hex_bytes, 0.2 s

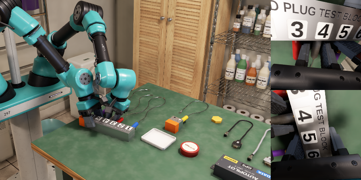R -154 666 1067, 30 94 -17, -49 0 -87, 52. L -84 663 1088, -26 97 5, -84 -25 48, 25. Camera 694, 1 44 90, 100 -2 0

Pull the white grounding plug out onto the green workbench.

7FD7FC7FE8057FF7F88DC801800800800800800BA9
